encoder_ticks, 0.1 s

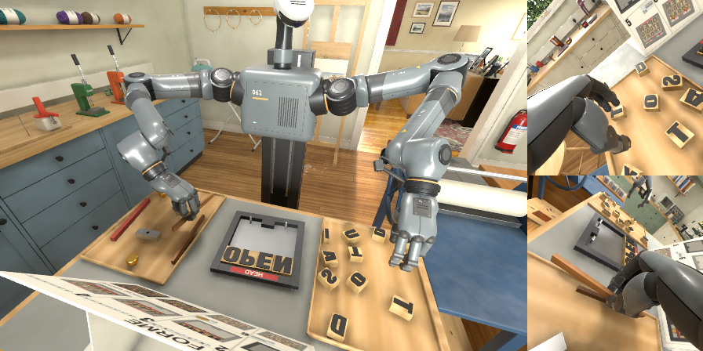R joints 60 77 -64 114 114 -50 -43, 518 -147 69, 1 6 -100, 14 99 6, 3, tips 17 37 123, 24 57 125, 6 57 124, -13 40 60. L joints 54 113 -73 129 66 -35 49, 517 394 112, 0 0 -100, -100 1 0, 55, tips 16 -11 124, 27 -82 124, 6 -83 125, -13 -40 66. Torso joints 648. Base. Camera 945 201 538, -80 -23 -55, -29 96 2
2732,2923,1320,3349,3348,1485,1555,3,17,37,123,24,57,125,6,57,124,-13,40,60,2668,3334,1217,3513,2803,1653,2602,55,16,-11,124,27,-82,124,6,-83,125,-13,-40,66,648,0,0,2048

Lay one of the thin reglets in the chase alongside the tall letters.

2764,2920,1254,3435,3135,1598,1879,0,19,52,118,23,49,122,6,51,121,-13,40,58,2668,3334,1217,3512,2803,1653,2602,55,16,-10,124,27,-83,124,6,-83,125,-13,-40,66,648,0,0,2048
